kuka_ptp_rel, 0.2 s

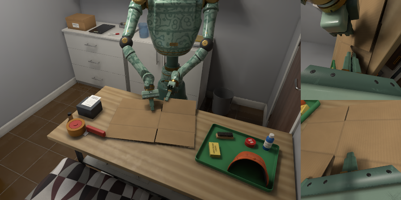R joints 42 22 -88 60 2 -33 94, 540 -140 31, 70 16 -70, 21 -98 -2, 0. L joints 42 0 -114 52 -26 -59 59, 467 -46 50, 86 -35 -38, -38 6 -92, 3. Torso joints 500. Base. Camera 1639 -73 919, -80 -6 -60, -5 100 -2

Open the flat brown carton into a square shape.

L: GRIP(0.4)
